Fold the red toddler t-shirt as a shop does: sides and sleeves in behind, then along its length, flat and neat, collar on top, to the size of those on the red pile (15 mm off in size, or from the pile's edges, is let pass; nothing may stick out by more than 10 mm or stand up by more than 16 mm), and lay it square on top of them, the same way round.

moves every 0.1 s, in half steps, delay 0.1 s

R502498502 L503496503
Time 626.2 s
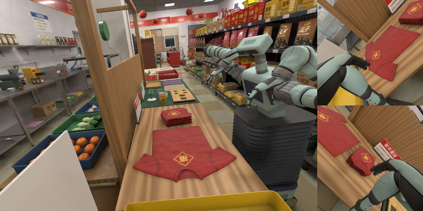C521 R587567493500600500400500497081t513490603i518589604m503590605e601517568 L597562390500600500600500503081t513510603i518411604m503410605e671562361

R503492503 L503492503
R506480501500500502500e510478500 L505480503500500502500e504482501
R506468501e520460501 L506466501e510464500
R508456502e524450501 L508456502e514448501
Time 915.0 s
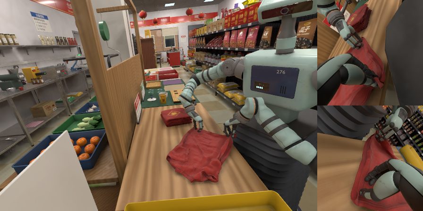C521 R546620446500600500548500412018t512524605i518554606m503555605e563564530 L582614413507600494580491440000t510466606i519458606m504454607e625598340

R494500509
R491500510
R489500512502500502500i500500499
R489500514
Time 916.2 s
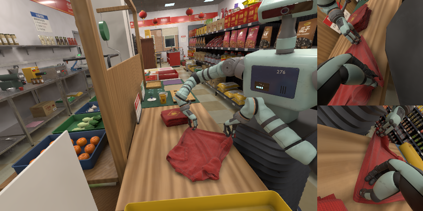C521 R539620453500600500548500412019t513524604i518554605m503556606e564561532 L582614413507600495580491440000t510466606i519458606m504454607e625598340

R497500503i500501500m500497499
R500500502t501506499i500498500m500496499
Rt501511497i500494498m500495498
Rt502516495i500490497m500493498
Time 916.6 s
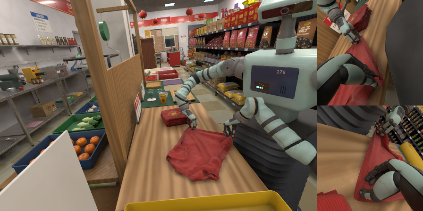C521 R539621454500600500548500412009t513531603i518551604m503553604e564561532 L582614413507600494580491440000t510466606i519458606m504454607e625598340

Rt501511497i500493498
Rt500505499
Rt499487504i500507503m500505502
Rm500507502
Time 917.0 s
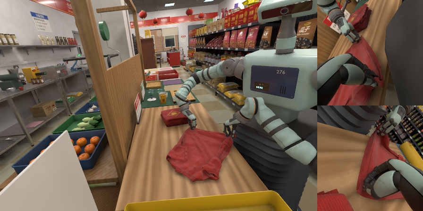C521 R539621454500600500548500412006t513532603i518550604m503551604e564561532 L582614413507600494580491440000t510466606i519458606m504454607e625598340

Rt499489503i500506502m500507502
Rt499494501i500505501m500505501
Rt500498500i500505501
Rt500499500m500503501
Rm500502501
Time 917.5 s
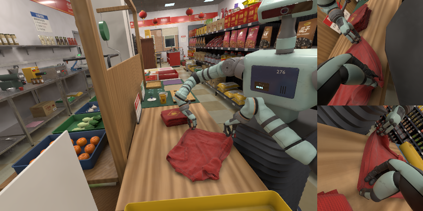C521 R539620454500600500548500412019t513524604i518554605m503556605e564561532 L582614413507600494580491440000t510466606i519458606m504454607e625598340

Rm500501501
Ri500503500
L500494500498500500500
Rm500500501 L500490502496500499500
L494484507495500497500
L491480510492500492500e455480516
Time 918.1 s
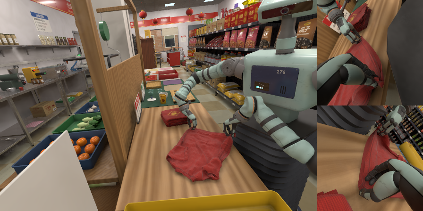C521 R539620454499600500548500412019t513524604i518556605m504555606e564561532 L581612414508599492579489440000t510466606i519458606m504454607e622598342

Ri500501501 L487482513490500490500e439464515
Ri500500501 L482486516489500487500e436460518
Rm499500500 L479490520487500487500
Rm500500499 L479494522487500487500
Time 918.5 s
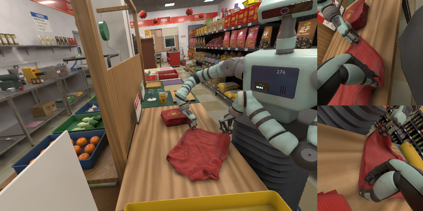C521 R539620454500600500548500412019t513524604i518556606m503555606e564561532 L577610417517597483578476442000t510466606i519458606m504454607e609590346

Ri500499500 L479500522487500487500
L479506520489500487500
Rm500499500 L481514518490500490500
Ri500499499 L484520515492500492500
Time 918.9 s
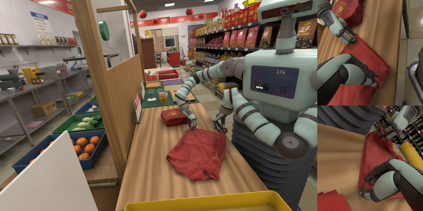C521 R539620454500600500548500412019t513524604i518555606m503555605e564561532 L573612422527593474575463445000t510466606i518458606m504454607e602585354

L489520514494500492500
L491520510495500495500
L495518505497500497500e492490506
L497514503e490486500
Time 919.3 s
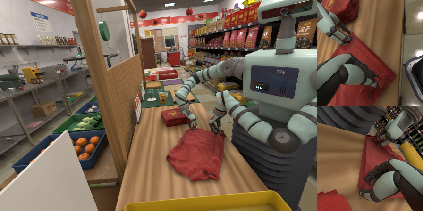C521 R539620454500600500548500412018t513524604i518555605m503554605e564561532 L570617424532590470573457447000t510466606i518458606m504454607e600584358

L500506502500500500500e492490498
L502502500
hold
Rm500500501
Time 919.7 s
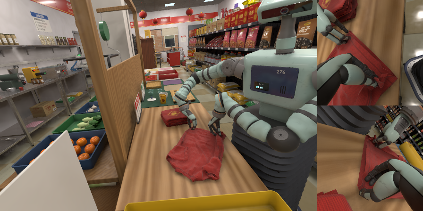C521 R539620454500600500548500412018t513524604i518554605m503554605e564561532 L570618424532590470573456447000t510466606i518458606m504454607e599582357

hold
Ri501499501 Lt505477491i498512494m500509495
Rm500501500 L500496500502500502500t504493497i499500499m499499498
L500496502505500505500t503511499i500485500m499487499
L500498502507500506500t503518499i500481500m499484499
L500498502506500508500t502521499i499481499m500485499
Ri499501500 L497496503508500508500t501512499i499490499m500493499
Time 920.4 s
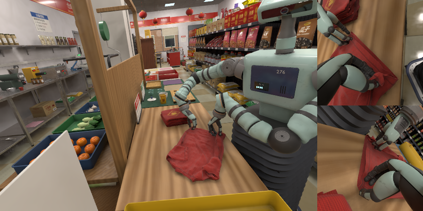C521 R539620454500600500548500412018t513524605i518554606m503555605e564561532 L569618425529592473574461445022t512476605i518443606m503442606e600584356

L497496503508500508500t500504500i500497500
L497498503508500508500
L499498504508500510500
Ri500501500 L499496504508500510500i500501500
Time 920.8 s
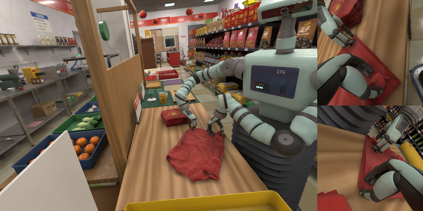C521 R539620454500600500548500412018t513524605i518554606m503555605e564561532 L568618426523595479576469443034t513484605i518437605m503437605e603586355

Ri500501499 L497498503508500508500
L497498503506500508500
L500496502505500505500
L500496502505500505500
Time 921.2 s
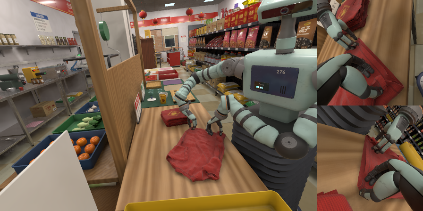C521 R539621454500600500548500412018t513524605i518554605m503555605e564561532 L567618427517597484578477442034t513484605i518438605m503437605e604587353

hold
Ri500500501
hold
Rm500500501
L502498498
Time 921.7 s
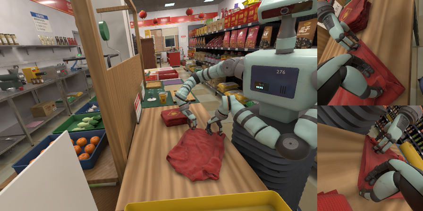C521 R539620454500600500548500412018t513524605i518554605m503554606e564561532 L566618427515598486578479441034t513484605i518438605m503437605e605588353

hold
hold
L502498498
hold
Ri500501500
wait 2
L505496495503500503500
L509496490507500506500
L514494485508500508500
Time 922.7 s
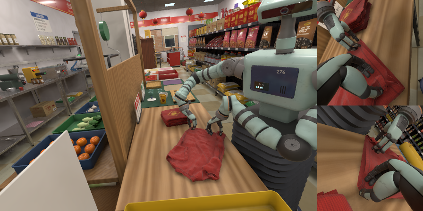C521 R539620454500600500548500412018t513524605i518554605m503554606e564561532 L567618426513598488579482441034t513484605i518438605m503437605e606589351

Rm501501500 L518492486508500510500
L521494490508498510500
Rm500501500 L521496497508500508500
L521498505507500506500
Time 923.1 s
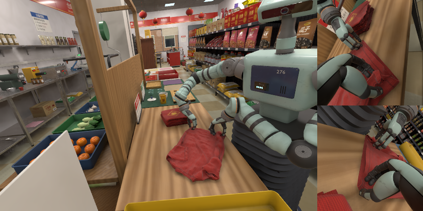C521 R539620454500600500548500412018t513524605i518554605m504554605e564561532 L571617425506600494580492440034t513484605i518438605m503437605e611592346

L518500512505500505500
Ri501501501 L509498516
L498496516
L488496516
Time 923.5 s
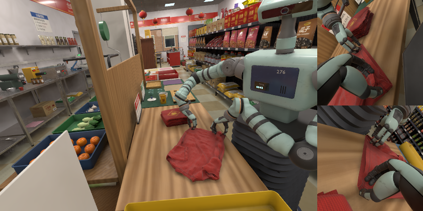C521 R539620454500600500548500412018t513524605i518554606m504555605e564561532 L572617428504600497580495440034t513484605i518438605m503437605e612593348

Ri500501500 L484498517
L484498517
L484496517
L484496517
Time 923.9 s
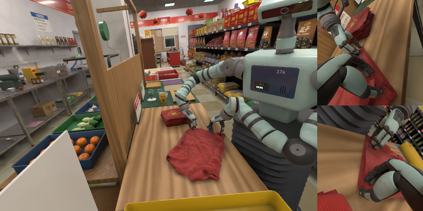C521 R539620454500600500548500412018t513524605i518554605m504555605e564561532 L568617432504600496580494440034t513484605i518438605m503437605e609592352

L484496517
L484498515
L487498513
L487498513
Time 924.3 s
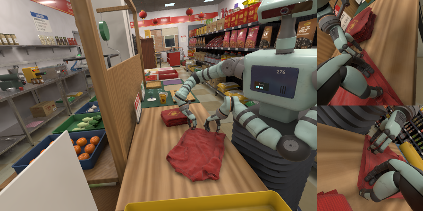C521 R539620454500600500548500412018t513524605i518554605m504555605e564561532 L564617436504600496580494440034t513484605i518438605m503437605e607591356

L487500511
L492500508
Ri499501500m499500500 L494498507
hold
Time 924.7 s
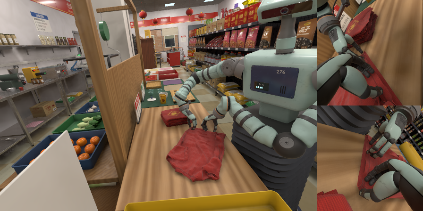C521 R539620454500600500548500412018t513524605i518554605m503555605e564561532 L562618438504600496580495440034t513484605i518438605m503437605e606590358

hold
hold
R500484498i500502500m500502500 L505484497t500501500i500499500m500499500
R500468498 L507468495
R502456500m501501500 L508458492
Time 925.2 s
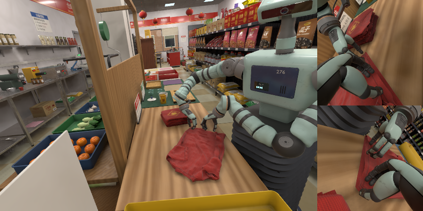C521 R538617454500600500548500412020t513524605i517556605m503556605e563559532 L562615437504600497580495440035t513484605i518437605m503437605e605589358

R500450498500498500500i501500500 L507454485
R491454486i501499500 L505458468500500502500
R482462471m500499500 L501466451500498502500
R472470453502500500500i500499500 L499472432500496500500
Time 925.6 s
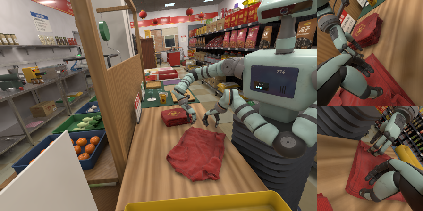C521 R535608450500600500549501413019t513524604i518555605m504556605e559555531 L563605429503600497580496441035t513485605i518437605m503436605e604587353

R464474441 L498478420
R465480439502500502500 L496484419500496500500e512486431
R468488441 L494490421
R472492442 L493494424498496500500
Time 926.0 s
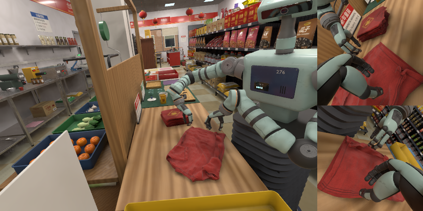C521 R528605438499600502549502413019t513524604i518555605m503555605e549559520 L561603413503600497582496443035t513485605i518437605m503436605e608585338

R474492445502502502500 L490494428498494500500
R478494446 L486496429500494500500
R478494444501500504500 L484498429500494500500
R478496442 L482496428498494500500
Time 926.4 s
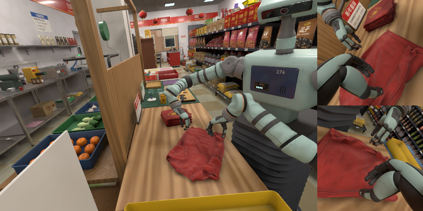C521 R522604426498600503549504413019t513524604i518555605m503555605e542562508 L558603398503600497584496446035t513485605i518437605m503436605e613583328

R480496442502500502500 L482496428498494500500
R480496444 L480496428500492500500
R478496444 L481498430500494500500
R478496442500500502500 L481498430500494502500
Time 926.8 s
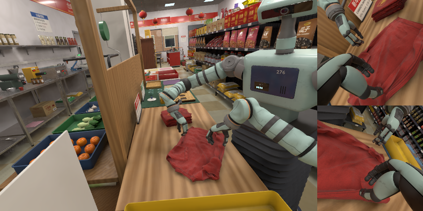C521 R517604413497600504549505413019t513524604i518555605m503555605e537563495 L553602382504600497587495450035t513485605i518437605m503436605e618580319

R478498442 L481500430e524496477
R478500442 L481504430498496500500e523498481
R478504442 L481508432498496500500
R480506446 L482510436500496502500
